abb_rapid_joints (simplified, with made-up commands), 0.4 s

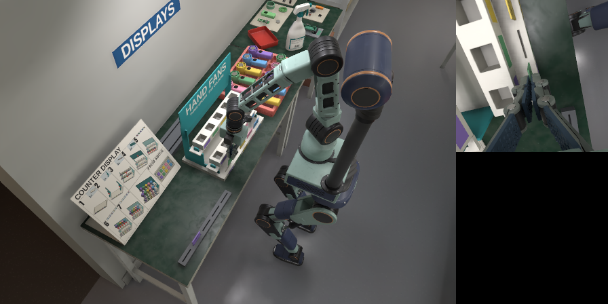R joints -55 8 -27 130 4 40 117, 339 170 102, 4 0 -100, -100 3 -4, 2. Torso joints 291. Base. Camera -27 914 1266, 27 -52 -81, -89 -46 0
MoveAbsJ [-55.0,8.5,-26.9,130.2,4.4,40.0,117.0], v10, fine, tool0;
g_MoveTo 1.9;
Set_torso [291.3];
Set_base [0.0,0.0,0.0];

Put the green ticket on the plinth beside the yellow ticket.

MoveAbsJ [-49.4,6.8,-29.6,135.3,3.9,35.8,108.3], v150, fine, tool0;
g_MoveTo 0.0;
